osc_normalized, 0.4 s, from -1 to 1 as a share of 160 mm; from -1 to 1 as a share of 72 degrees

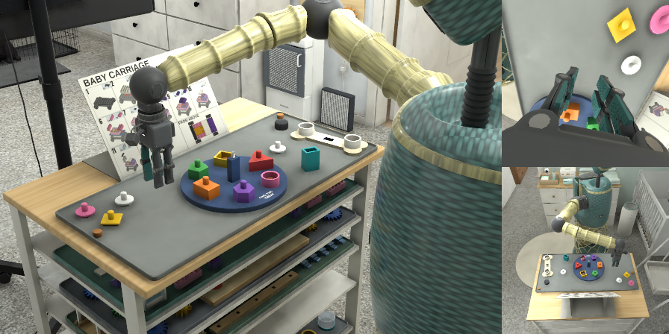R 761 -98 119, -1 0 -100, 89 -46 -1, 36. Base. Camera -17 1060 871, 37 -80 -47, -91 -41 -2

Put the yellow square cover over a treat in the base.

[0.406, 0.321, -0.096, 0.001, -0.001, 0.000, 0.36, 0.000, 0.000, 0.000]
